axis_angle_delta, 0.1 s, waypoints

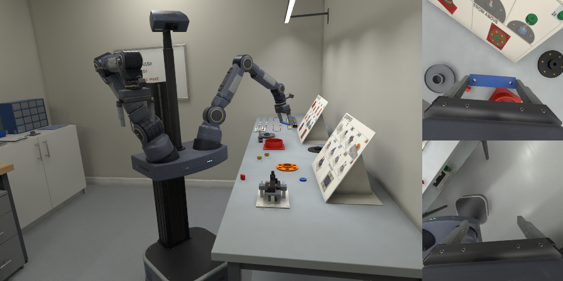R 269 -342 329, 0 0 -100, 0 -100 0, 110. L 160 716 139, 10 25 -96, 93 -36 0, 103. Base. Camera 1302 -805 511, -76 60 -25, 63 78 -6

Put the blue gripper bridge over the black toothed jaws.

right position: 0.0 0.0 0.0; rotation: 0.98 -0.19 -0.02 0.1
left position: 2.2 -3.1 0.0; rotation: -0.08 0.07 -0.99 5.2; gripper: 9.3
base: 0.0 0.1 -0.1
